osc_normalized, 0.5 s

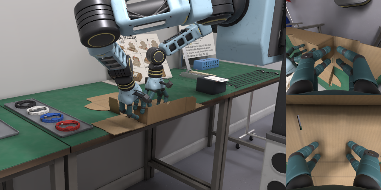R 477 -40 17, -2 0 -100, 2 100 0, 70, tips 18 -44 131, 19 43 131, -19 43 131, -19 -43 131. L 413 136 53, 16 -50 -85, 3 87 -50, 13, tips 18 15 131, 19 -13 130, -19 -14 131, -19 15 131. Base. Camera -352 907 426, 66 -70 -27, -72 -69 3

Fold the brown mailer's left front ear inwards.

[0.000, 0.000, 0.000, 0.000, 0.000, 0.000, -0.26, 0.000, 0.000, 0.000, 0.000, 0.000, 0.000, 0.000, 0.000, 0.000, 0.000, 0.000, 0.000, -0.056, -0.239, -0.025, 0.000, 0.000, 0.000, 0.72, 0.000, 0.000, 0.000, 0.000, -0.012, 0.002, 0.000, 0.000, 0.000, 0.000, 0.000, 0.000, 0.000, 0.000, 0.000]
